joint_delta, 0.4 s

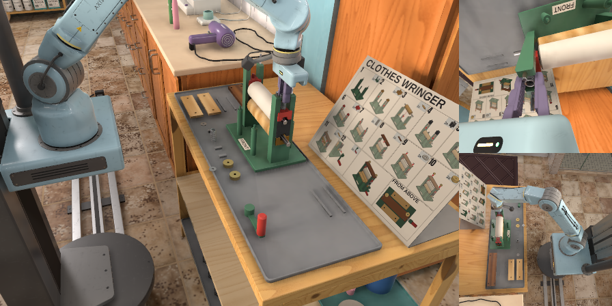R joints 25 37 4 85 -21 67 -38, 588 -214 217, 0 0 -100, 1 100 0, 17. Torso joints 521. Base. Camera 176 -967 644, 28 76 -58, 94 -34 1

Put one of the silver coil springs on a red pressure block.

R500500500501500498500510 B500500500
